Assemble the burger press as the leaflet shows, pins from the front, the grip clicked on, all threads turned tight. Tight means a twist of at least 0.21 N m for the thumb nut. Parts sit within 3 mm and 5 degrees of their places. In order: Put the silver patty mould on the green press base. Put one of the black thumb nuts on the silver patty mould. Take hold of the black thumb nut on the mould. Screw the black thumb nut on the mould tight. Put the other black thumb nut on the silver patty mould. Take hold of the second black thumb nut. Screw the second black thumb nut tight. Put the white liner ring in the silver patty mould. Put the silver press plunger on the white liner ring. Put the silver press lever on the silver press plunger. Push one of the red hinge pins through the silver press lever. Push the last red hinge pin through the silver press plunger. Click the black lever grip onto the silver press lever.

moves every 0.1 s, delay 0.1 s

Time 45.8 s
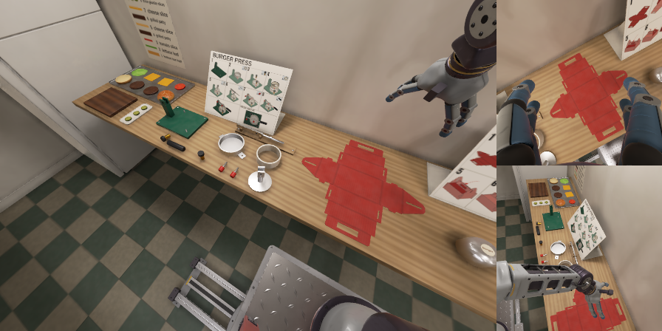C555 R611570342538587532554507416126t518426647i518574647m482574647r482426647e558466247 E529555

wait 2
R501499499499499500500
R503498498498498500500
R505497496497497499500
R506496494496496499500
R507495492495495499500
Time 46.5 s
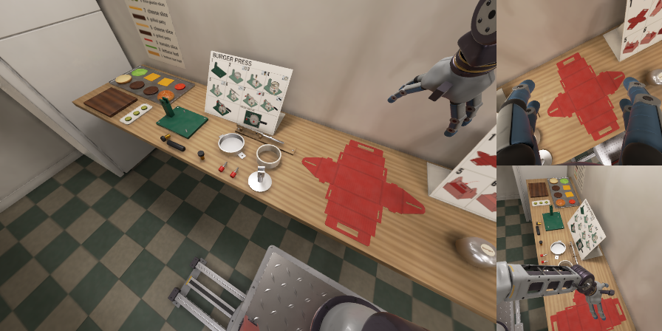C555 R612569341538587531557504418126t518426647i518574647m482574647r482426647e558466246 E529555

R509493491493494499500
R509492490492492499500
R509491489492490500500
R509490488492489501500
R508489487491488502500
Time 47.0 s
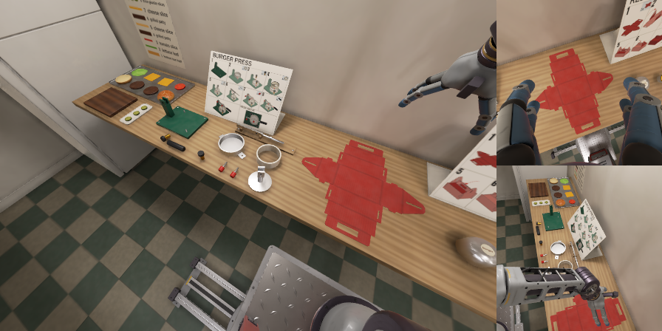C555 R617565336535591525568494427126t518426647i518574647m482574647r482426647e558466244 E529555

R507489486491486502500
R506488487492484503500
R505487487493483504500
R504485488494482504500
R502484489495481504500
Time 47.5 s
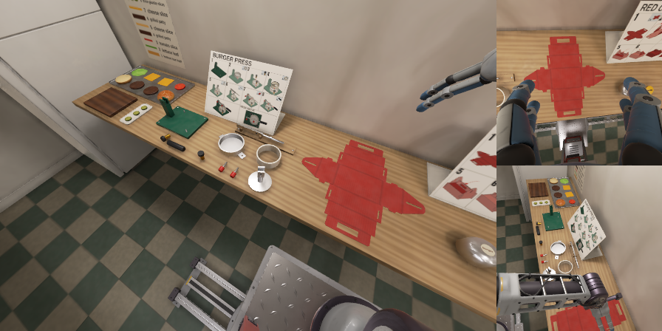C555 R620559329524595520586489450126t518426647i518574647m482574647r482426647e559465241 E529555

R500484490496480505500
R499484491497479505500
R499483492499479505500
R498482493500479505500
R497481494501479504500
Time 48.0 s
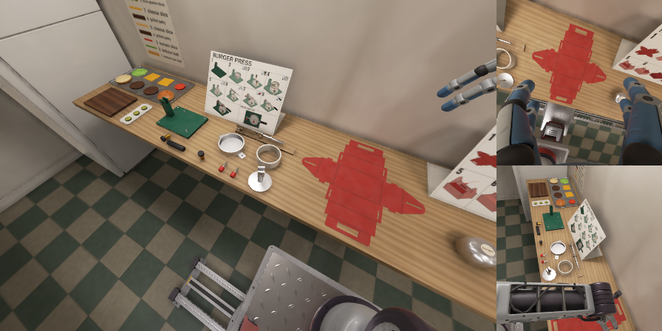C555 R619550324508597521599495485126t518426647i518574647m482574647r482426647e559465238 E529555

R496482495503480504500
R497482496504481503500
R497484497504482503500
R497485497504484502500
R497487498504487502500
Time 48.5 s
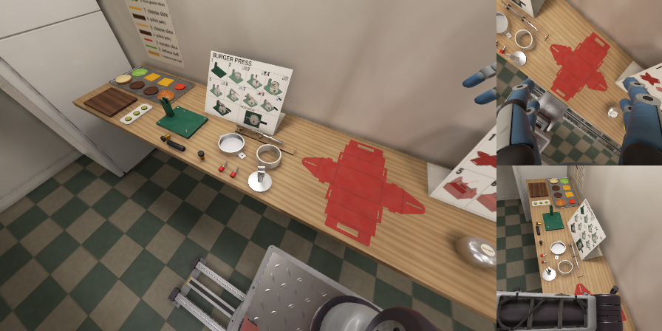C555 R617541322494596527598500520126t518426647i518574647m482574647r482426647e559464235 E529555

R497488498504489501500
R498490499503491501500
R498492499503493501500
R499496500502496501500
R500499500501498500500
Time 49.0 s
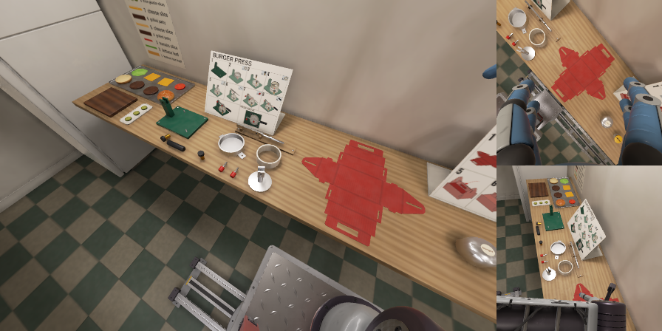C555 R616535321487594532593500536126t518426647i518574647m482574647r482426647e558464234 E529555

R500500500
hold
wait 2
B500503501
B500511504
B500521509
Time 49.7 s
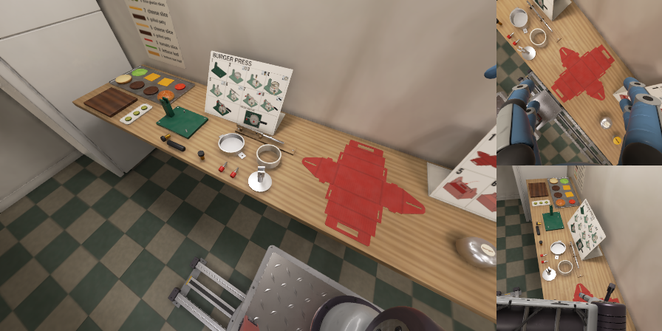C555 R615535321487594532593500537126t518426647i518574647m482574647r482426647e558464234 E529555

B500531514
B500540517
B501549520
B502556523
B503562526
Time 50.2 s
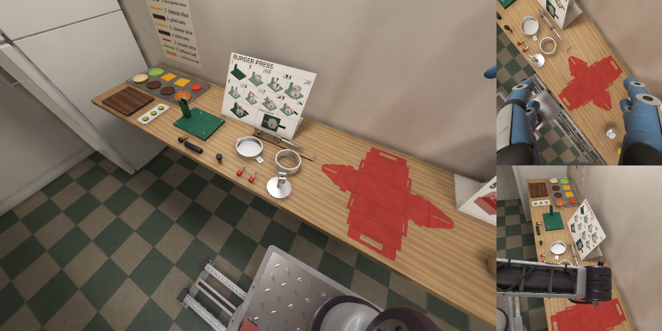C555 R613535325487594532593500538126t518426647i518574647m482574647r482426647e556464237 E529555

B505566528
B506569530
B507571530
B510571530
B511569529
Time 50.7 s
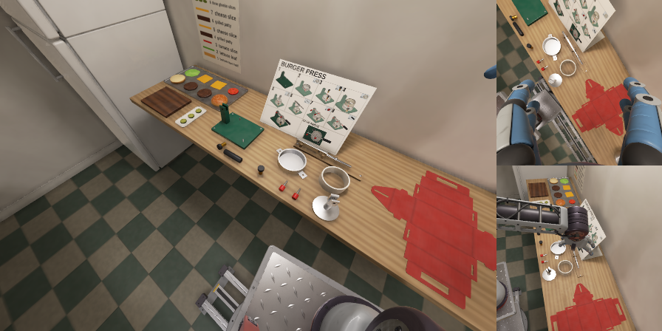C555 R611536326487594532593500538126t518426647i518574647m482574647r482426647e555465237 E529555

B511565528
B512561527
B512555524
B512548521
B511540517
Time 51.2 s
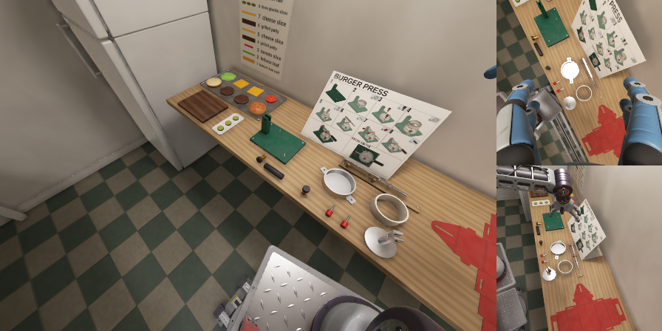C555 R615537324487594532593500538126t518426647i518574647m482574647r482426647e559466236 E529555

B508532514
R500499499500500500500 B506522510
B504512506
hold
hold
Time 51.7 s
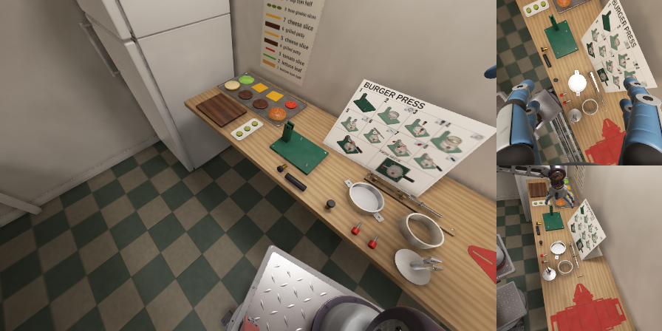C555 R615537320488594532593500537126t518426647i518574647m482574647r482426647e557466232 E529555

hold
hold
hold
E499499
E485493
E458480
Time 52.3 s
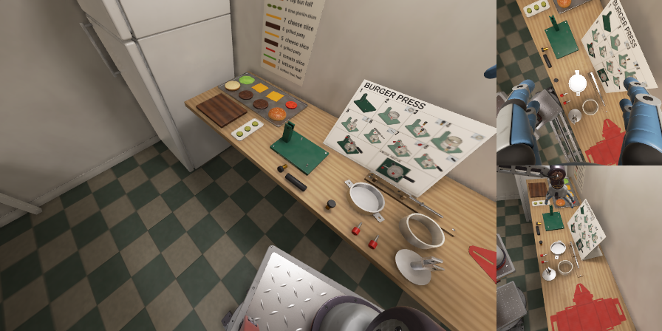C555 R615537320488594532593500536126t518426647i518574647m482574647r482426647e557466232 E529555

E423463
E391448
E371438
E367436
E378442
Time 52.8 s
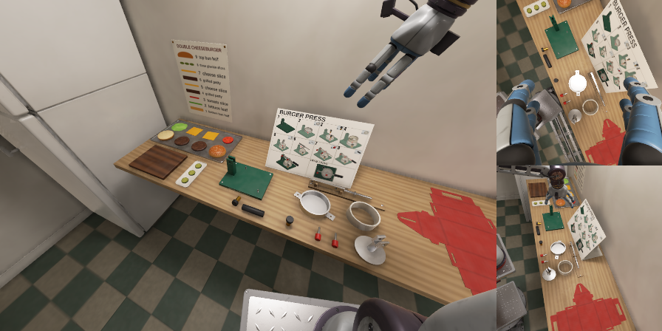C544 R570542354476594525572500570126t518426647i518574647m482574647r482426647e551471251 E503542

E405454
E441472
hold
hold
hold
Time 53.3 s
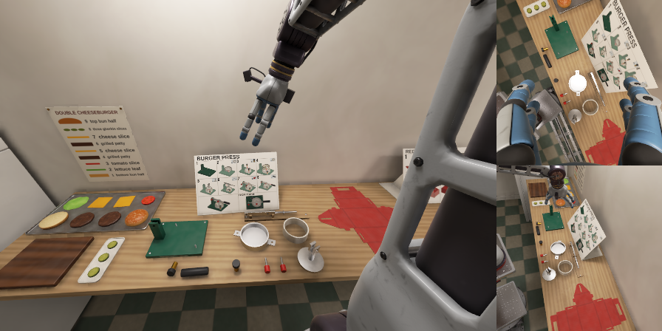C531 R508544374467594511531500595126t518426647i518574647m482574647r482426647e538472274 E480531

hold
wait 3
R500502501
R500505501e499505501
R499509502e498509501
R499512502e497512501
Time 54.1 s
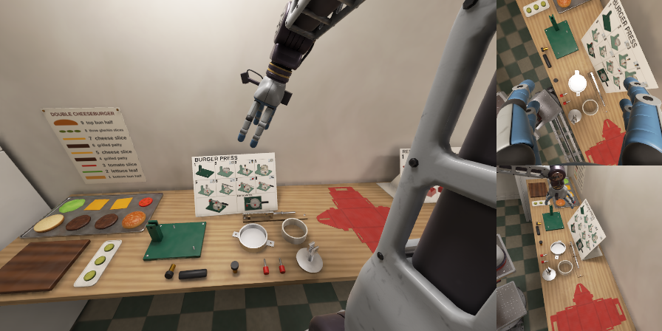C531 R506545374467594511530500595126t518426647i518574647m482574647r482426647e538473274 E479531

R500514501e497514501
R500518501e496518501
R499523501e496521501
R500524500e496522500
R500528500e496522501
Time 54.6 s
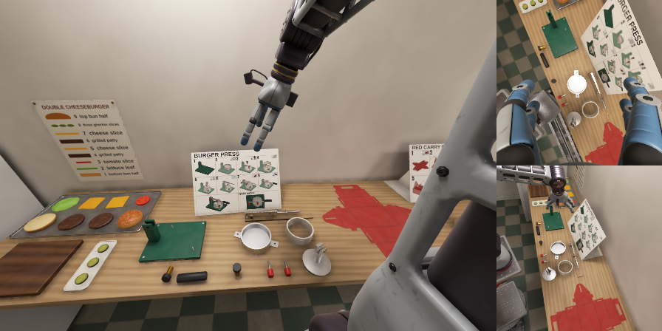C530 R510544364467594511532500595126t518426647i518574647m482574647r482426647e539471264 E479531

R500526500e496522500
R500522500e496522500
R500521499e496522500
R500522500e496522500
R500522500e497522500
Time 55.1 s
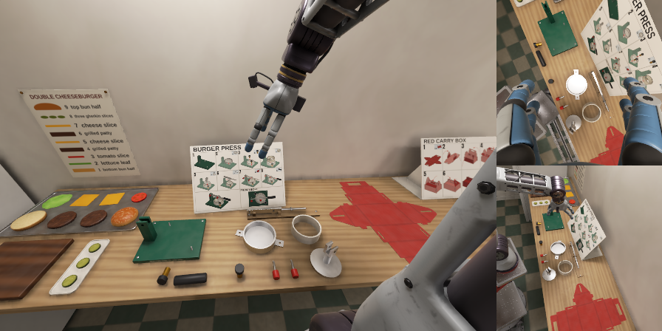C531 R511547360467594511531500595126t518426647i518574647m482574647r482426647e539473260 E479531

R500520500e497522500
R500521499e497522500
R500521499e497522499
R501522500e497522500
R501521500e497522500
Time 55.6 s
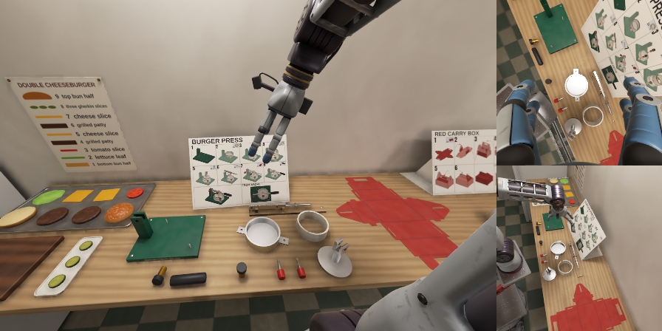C531 R512545353467594511531500595126t518426647i518574647m482574647r482426647e539470253 E479531

R500522500e497522500
R500522499e497522500
R500522500e497522500
R500520499e498522499
R500522499e498522499
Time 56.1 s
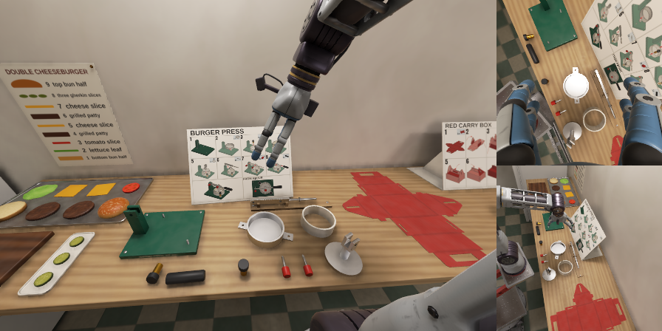C531 R512551350467594511531500595126t518426647i518574647m482574647r482426647e535477249 E479531

R500522499e498522499
R500521500e498522500
R500521500e498522500
R501521500e498522500
R501521499e498522499
